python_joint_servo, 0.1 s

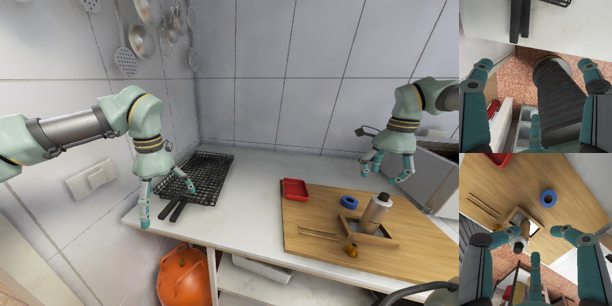R joints 12 125 -26 80 -87 103 -117, 278 -658 220, 1 -1 -100, -48 -88 0, 56, tips 0 -37 147, 31 18 146, -31 18 146. L joints 111 9 -87 82 -113 122 -57, 482 -15 203, 0 0 -100, 0 -100 0, 142, tips 0 82 147, 71 -41 147, -71 -41 147. Torso joints 303. Base. Camera 108 -42 500, 81 -39 -44, -43 -90 0
right.servo_j([0.210, 2.186, -0.454, 1.400, -1.514, 1.802, -2.034])
right.gripper.move(0.056)
right.move_thumb(0.000, -0.037, 0.147)
right.move_index(0.031, 0.018, 0.146)
right.move_middle(-0.031, 0.018, 0.146)
left.servo_j([1.933, 0.157, -1.516, 1.435, -1.967, 2.137, -0.995])
left.gripper.move(0.142)
left.move_thumb(0.000, 0.082, 0.147)
left.move_index(0.071, -0.041, 0.147)
left.move_middle(-0.071, -0.041, 0.147)
torso.move(0.303)
base.move(0.000, 0.000, 0.000)

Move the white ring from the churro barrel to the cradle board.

right.servo_j([0.396, 2.239, -0.569, 1.597, -1.526, 1.791, -1.928])
right.gripper.move(0.057)
right.move_thumb(0.000, -0.036, 0.146)
right.move_index(0.032, 0.018, 0.146)
right.move_middle(-0.032, 0.018, 0.146)
left.servo_j([1.932, 0.155, -1.518, 1.432, -1.968, 2.135, -0.997])
base.move(0.000, 0.000, 0.001)
